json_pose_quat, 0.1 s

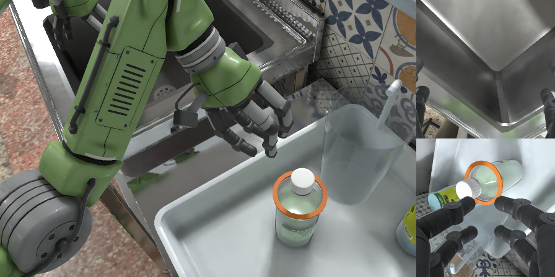R 387 -485 252, -14 -51 -85, 22 82 -53, 20, tips 19 -18 146, 18 18 147, -18 18 146, -18 -18 146. L 633 -41 171, 0 0 -100, 0 -100 0, 126, tips 18 74 147, 18 -74 147, -18 -74 147, -18 74 147. Camera 92 -543 692, 52 26 -81, 27 -95 -13
{"right": {"position": [0.387, -0.485, 0.252], "rotation": [0.038, -0.125, -0.953, 0.272], "gripper": 0.020, "thumb": [0.019, -0.018, 0.146], "index": [0.018, 0.018, 0.147], "middle": [-0.018, 0.018, 0.146], "ring": [-0.018, -0.018, 0.146]}, "left": {"position": [0.633, -0.041, 0.171], "rotation": [0.001, -1.000, 0.000, 0.000], "gripper": 0.126, "thumb": [0.018, 0.074, 0.147], "index": [0.018, -0.074, 0.147], "middle": [-0.018, -0.074, 0.147], "ring": [-0.018, 0.074, 0.147]}}

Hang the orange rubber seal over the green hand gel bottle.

{"right": {"position": [0.415, -0.493, 0.262], "rotation": [0.036, -0.125, -0.954, 0.272], "gripper": 0.047, "thumb": [0.019, -0.033, 0.146], "index": [0.018, 0.033, 0.147], "middle": [-0.018, 0.033, 0.146], "ring": [-0.018, -0.033, 0.146]}, "left": {"position": [0.634, -0.041, 0.171]}}
